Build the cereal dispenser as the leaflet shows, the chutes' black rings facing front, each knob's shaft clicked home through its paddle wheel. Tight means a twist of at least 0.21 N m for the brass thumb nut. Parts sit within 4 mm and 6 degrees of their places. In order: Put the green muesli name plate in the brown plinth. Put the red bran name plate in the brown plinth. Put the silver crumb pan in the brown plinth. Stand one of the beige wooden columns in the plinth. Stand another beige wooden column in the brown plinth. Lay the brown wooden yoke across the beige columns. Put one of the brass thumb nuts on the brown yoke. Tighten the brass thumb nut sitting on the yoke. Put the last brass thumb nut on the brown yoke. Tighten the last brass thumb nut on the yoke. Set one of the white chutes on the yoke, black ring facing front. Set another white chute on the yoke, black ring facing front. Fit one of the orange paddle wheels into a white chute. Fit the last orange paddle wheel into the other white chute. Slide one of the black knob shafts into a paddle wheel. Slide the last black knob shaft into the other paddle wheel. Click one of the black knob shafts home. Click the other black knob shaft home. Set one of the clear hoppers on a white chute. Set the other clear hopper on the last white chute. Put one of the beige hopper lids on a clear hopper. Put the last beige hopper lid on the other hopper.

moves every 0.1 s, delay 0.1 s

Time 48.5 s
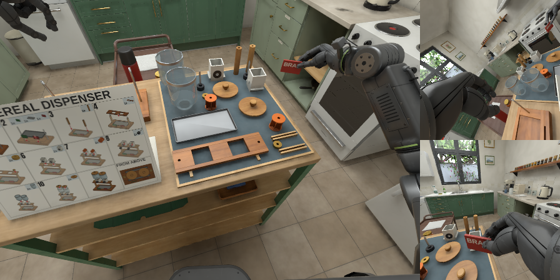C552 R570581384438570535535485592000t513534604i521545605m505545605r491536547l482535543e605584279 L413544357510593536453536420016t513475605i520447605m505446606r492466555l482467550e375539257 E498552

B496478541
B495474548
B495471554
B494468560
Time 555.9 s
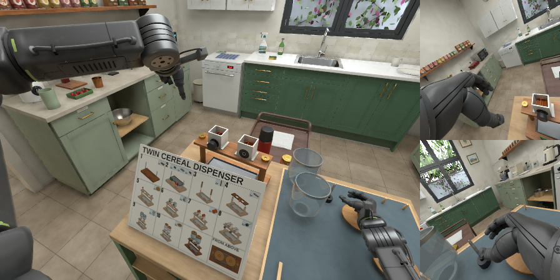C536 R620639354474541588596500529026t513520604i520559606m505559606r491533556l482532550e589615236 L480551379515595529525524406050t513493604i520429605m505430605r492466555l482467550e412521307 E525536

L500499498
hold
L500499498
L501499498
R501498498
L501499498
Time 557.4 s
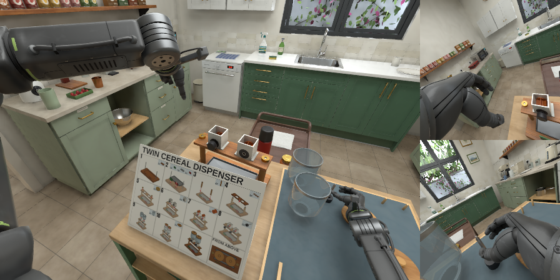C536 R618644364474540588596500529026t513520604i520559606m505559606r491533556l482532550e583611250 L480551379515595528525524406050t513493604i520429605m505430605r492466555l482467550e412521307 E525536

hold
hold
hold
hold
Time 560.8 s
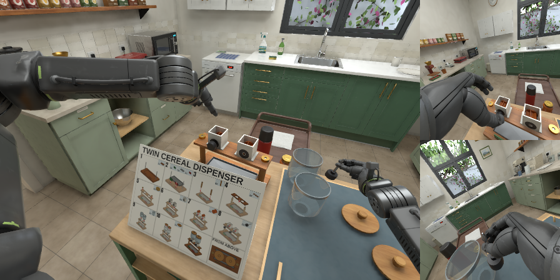C536 R609607365455538581588504547002t512530604i520544605m504545605r492535547l482535543e602598244 L505561369553580529528516405051t513493604i520429605m505429605r492466555l482467550e415526312 E525536

R481430497501484504500 L545521480501503481500
R480430497501483504500 L543521481501503481500e523511517
R477431497502482504500 L541520482501503481500e522517518
R474433497502481504500 L538519483501503480500e520527519
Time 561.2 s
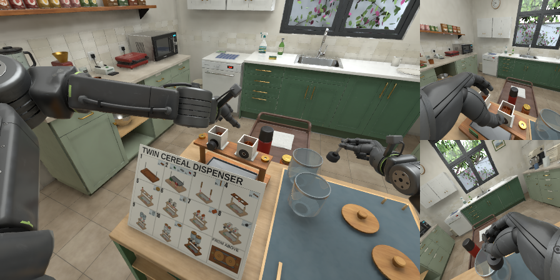C536 R602585365440535572578507562002t512530604i520544605m504545605r491536547l481535543e609586245 L519568364569567528528511405051t513493604i520429605m505429605r492466555l482467550e422530317 E525536

R469438497502479505500 L534517485501503480500e516536519
R464446497502477505500 L530515487502503480500e514540517
R458458497502476506500 L525513488502503480500e510542514
R455470497502476506500 L521512490502503480500e507543511
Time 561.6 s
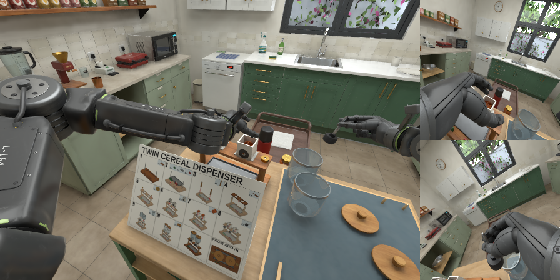C536 R591568364423530556561510579002t512530604i520544605m504545605r491536547l481535543e609578249 L530572359582550527527506404051t513493604i520429605m505429605r492466555l482467550e426541323 E525536

R452482496502476506500 L515509492501503480500e503543507
R450491496502476506500 L511508494501502481500
R447496496502476506500 L506505495501502481500
R444499496502476506500 L504504497502503481500
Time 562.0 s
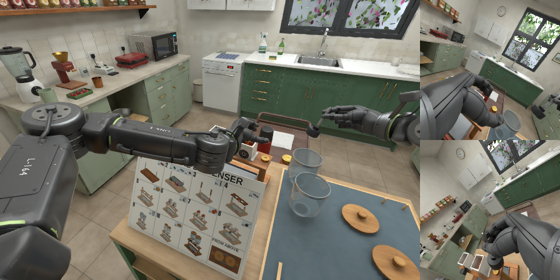C536 R575564363409524534538512592002t512530604i520544605m504545605r491536547l481535543e604578255 L535575357592532525526502403051t513493604i520429605m505429605r492466555l482467550e427554324 E525536

R439499496502476506500 L502503498502503480500e492557494
R438500496502478506500 L500502499502503481500e492565490
R453499497502484504500 L497502500501501486500
R473499497
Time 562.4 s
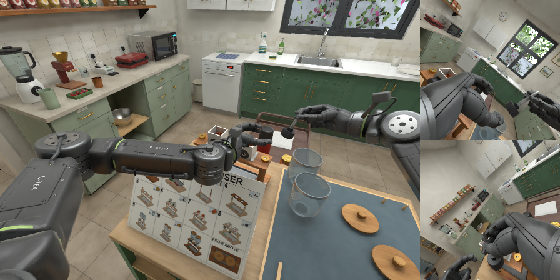C536 R557563362402517512514511598002t512530604i520544605m504545605r491536547l481535543e596581262 L536575357597513522522498403051t513493604i520429605m505429605r492466555l482467550e425570322 E525536

R489499497
hold
hold
hold
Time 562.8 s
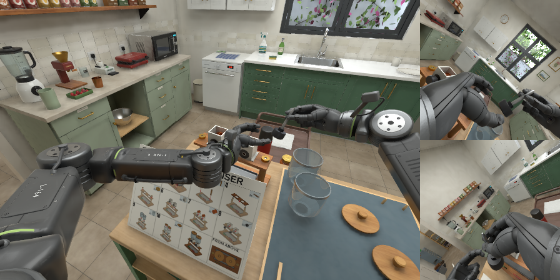C536 R554563361402517509511511599002t512530604i520544605m504545605r491536547l481535543e595581263 L535575357597510522523498403051t513493604i520429605m505429605r492466555l482467550e424573322 E525536

hold
hold
hold
hold
L500499499
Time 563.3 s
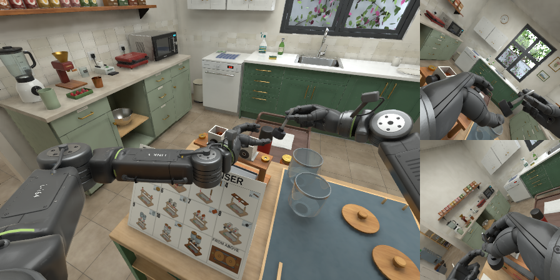C536 R554563361402517509511511599002t512530604i520544605m504545605r491536547l481535543e595581263 L535575357597510522523498403051t513493604i520429605m505429605r492466555l482467550e424573322 E525536

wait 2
L510498501500500505500e511503504
L521497502499500509500e523503508
L529499504499501509500e531507509
L530500504499501506500e532512507
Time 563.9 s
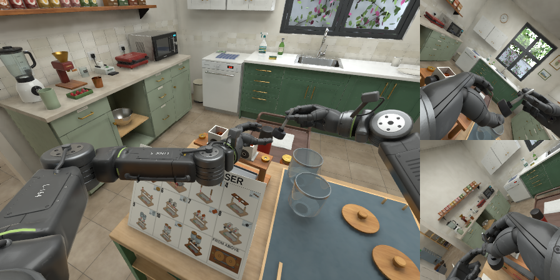C536 R554563361402517509511511599002t512530604i520544605m504545605r491536547l481535543e595581263 L539575358596515522523499403051t513493604i520429605m505429605r492466555l482467550e430574323 E525536

L526502503e527515504
L519502502e522514502
L511501501
hold
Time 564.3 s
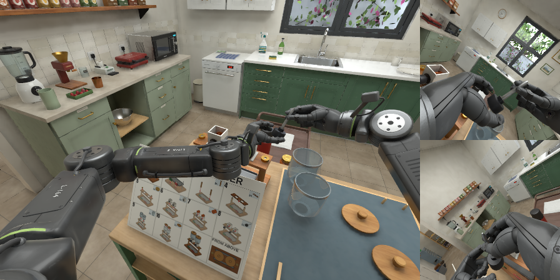C536 R554563361402517509511511599002t512530604i520544605m504545605r491536547l481535543e595581263 L547576359596519521522499402051t513493604i520429605m505429605r492466555l482467550e436578324 E525536

L502500499
hold
hold
hold
